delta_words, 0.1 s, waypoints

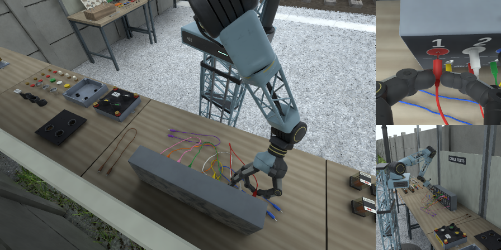R 245 695 209, -33 78 -53, -85 0 53, 6, tips 0 -16 159, 30 94 177, 0 13 161, -30 94 177. Camera 855, -2 78 62, 100 3 0

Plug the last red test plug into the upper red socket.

R down 1 near 3 close 6t500509494i500500500m500486492r500499500
